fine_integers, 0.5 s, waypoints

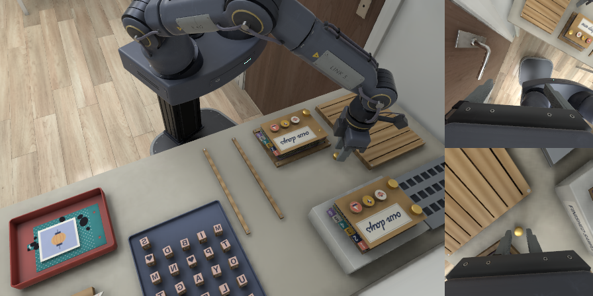R 589 -17 30, 0 0 -100, 61 -80 0, 31. L 273 270 355, 0 0 -100, 0 -100 0, 110. Base. Camera 677 -570 668, -41 42 -81, 71 70 1
58920,-1669,3013,29756,10031,-53,3066,27297,26992,35511,31400,0,-30,11000,0,0,0

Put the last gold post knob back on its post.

58812,-1730,1587,29770,9983,-105,3066,27317,27020,35497,31407,0,-17,11000,40,28,8
